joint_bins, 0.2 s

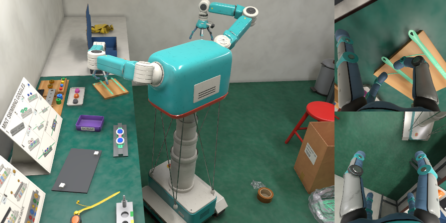R joints 116 104 -98 118 -67 94 169, 346 -420 254, -1 0 -100, 69 72 -1, 126, tips 0 -73 123, 72 0 123, 0 72 123, -72 0 123. L joints 83 36 -80 59 -88 81 -60, 593 210 38, 0 1 -100, -14 -99 -1, 22, tips 0 18 111, 95 0 109, 0 -18 111, -96 0 108. Torso joints 390. Base. Camera -1083 1115 1043, 62 -55 -55, -64 -77 4

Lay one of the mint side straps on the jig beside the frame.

128 128 128 128 128 128 128 255 128 128 128 128 128 128 128 128 128 128 128 128 127 128 128 129 128 127 128 45 128 128 128 128 128 128 128 128 128 128 128 128 128 128 128 128
